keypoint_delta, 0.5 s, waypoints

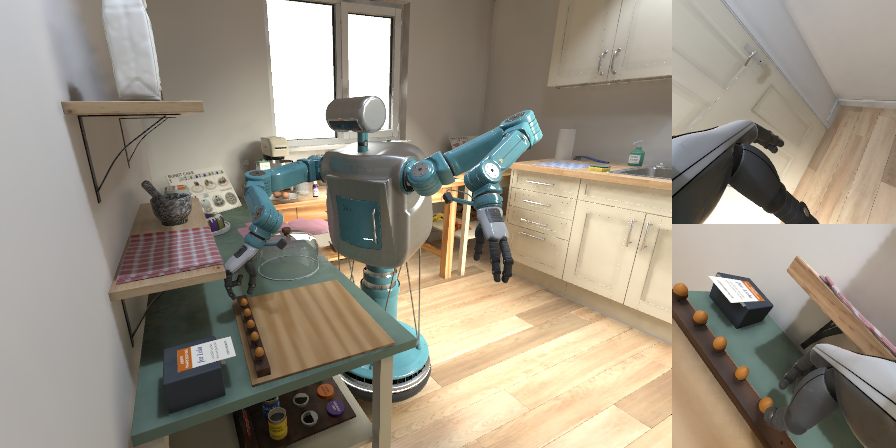R -281 470 875, 0 100 0, -83 0 -56, 18, tips 15 24 124, 15 70 126, 6 43 74. L 352 345 747, 0 100 0, -4 0 100, 96, tips 15 12 123, 21 -106 124, 4 -106 125. Base. Camera 556, -1 30 95, 100 2 0

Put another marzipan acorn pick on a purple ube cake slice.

R500531500492500495507500506t500505500i500491500m500500500 L500500500502500500499499500 B500499500
